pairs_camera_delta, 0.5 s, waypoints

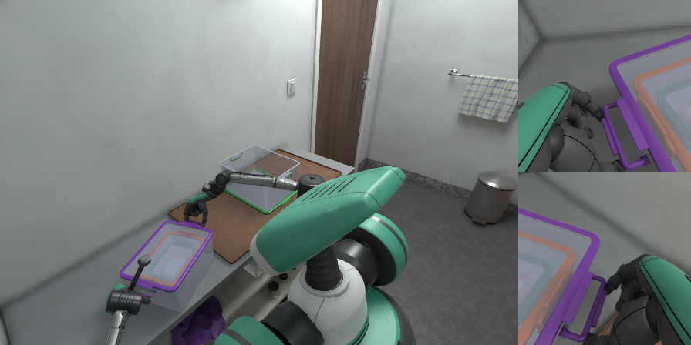R -253 199 1119, -9 99 15, -94 -13 31, 34, tips 15 13 124, 15 80 125, 6 43 75, -10 40 66, -22 39 59. L -366 380 849, 20 54 82, 94 12 -31, 33, tips 15 -14 124, 15 -80 125, 6 -43 74, -10 -40 66, -21 -39 60. Base. Camera 866, -6 -84 -54

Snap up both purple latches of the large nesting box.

R: position x=-3 y=-17 z=-17 rotation rx=+0.0 ry=+0.0 rz=+0.1 grip=-1 thumb thumb_x=+0 thumb_y=+1 thumb_z=+0 index index_x=+0 index_y=+0 index_z=+0 middle middle_x=+0 middle_y=+0 middle_z=+0 little little_x=+0 little_y=+0 little_z=+0 | L: position x=+1 y=-22 z=-8 grip=+1 thumb thumb_x=+0 thumb_y=+0 thumb_z=+0 index index_x=+0 index_y=+0 index_z=+0 middle middle_x=+0 middle_y=+0 middle_z=+0 ring ring_x=+0 ring_y=-1 ring_z=-1 little little_x=+0 little_y=+0 little_z=-1 | base forward=+0 left=+0 turn_left=+0.0
